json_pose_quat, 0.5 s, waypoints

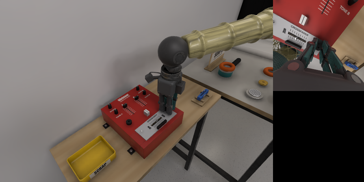R 533 -154 95, 0 0 -100, 40 -91 0, 18. Camera 208 162 564, 66 -37 -65, -54 -84 -6
{"arm": {"position": [0.533, -0.154, 0.095], "rotation": [0.000, 0.978, 0.207, 0.002], "gripper": 0.018}}

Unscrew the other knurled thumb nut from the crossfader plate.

{"arm": {"rotation": [0.000, 0.979, 0.205, 0.002], "gripper": 0.032}}
